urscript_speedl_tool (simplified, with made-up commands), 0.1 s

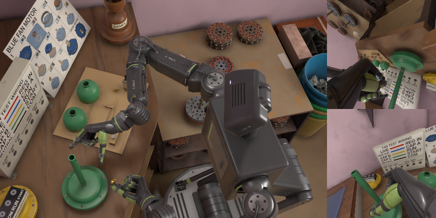R -230 1197 526, -40 51 -76, -89 -2 45, 70, tips 15 -12 123, 15 103 124, 6 43 75, -10 39 70, -21 39 61. L -130 1263 434, -95 4 32, -26 -65 -71, 0, tips 15 -39 125, 16 -54 126, 7 -43 68, -10 -42 60, -22 -40 55. Base. Camera 1433, 2 86 51, 100 -3 0

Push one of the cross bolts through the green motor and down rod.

right: speedl(in_tool([0.000, 0.000, 0.000, 0.00, 0.00, 0.00]), a=5)
right: rq_move(78)
right: set_thumb([0.000, 0.049, 0.012])
right: set_index([-0.004, -0.041, 0.006])
right: set_middle([0.000, 0.000, 0.000])
right: set_ring([0.000, 0.000, 0.000])
right: set_little([0.000, 0.000, 0.000])
left: speedl(in_tool([0.000, 0.000, 0.000, 0.00, 0.00, 0.00]), a=5)
left: rq_move(255)
left: set_thumb([0.000, 0.000, 0.000])
left: set_index([0.000, 0.000, 0.000])
left: set_middle([0.000, 0.000, 0.000])
left: set_ring([0.000, 0.000, 0.000])
left: set_little([0.000, 0.000, 0.000])
set_base([0.000, 0.000, 0.00])
